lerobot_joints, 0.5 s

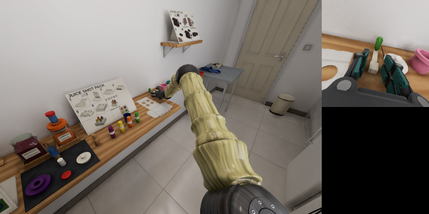R joints 110 35 -3 59 118 -29 38, 1029 -710 37, 93 -5 -38, -5 -100 0, 43. Torso joints 650. Base. Head -39 34. Camera 119 -57 636, 64 -52 -56, -63 -78 0
{"j1.pos": 109.5, "j2.pos": 34.9, "j3.pos": -3.5, "j4.pos": 59.4, "j5.pos": 118.0, "j6.pos": -28.8, "j7.pos": 38.0, "grip.pos": 38, "t1.pos": 649.5, "forward.pos": 0.0, "left.pos": 0.0, "turn_left.pos": 0.0, "pan.pos": -39.2, "tilt.pos": 34.3}

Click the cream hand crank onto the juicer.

{"j1.pos": 109.6, "j2.pos": 34.9, "j3.pos": -3.4, "j4.pos": 59.3, "j5.pos": 117.7, "j6.pos": -28.7, "j7.pos": 38.3, "grip.pos": 1, "t1.pos": 649.5, "forward.pos": 0.0, "left.pos": 0.0, "turn_left.pos": 0.0, "pan.pos": -39.1, "tilt.pos": 34.3}
